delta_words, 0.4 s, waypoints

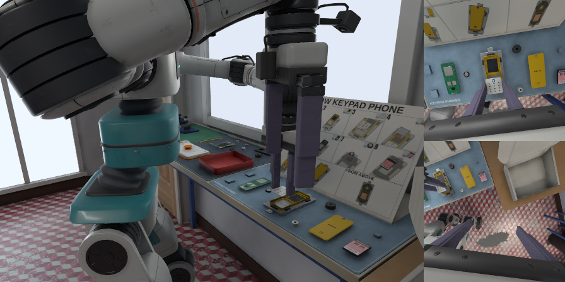R 107 154 415, 0 100 0, 8 0 -100, 128. L 180 347 721, -1 100 1, 54 1 -84, 43. Base. Camera 1187, -1 28 96, 100 3 0

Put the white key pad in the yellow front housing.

R right 0 tipaway 0 L right 2 down 10 near 1 tipaway 0 close 4 B500500500
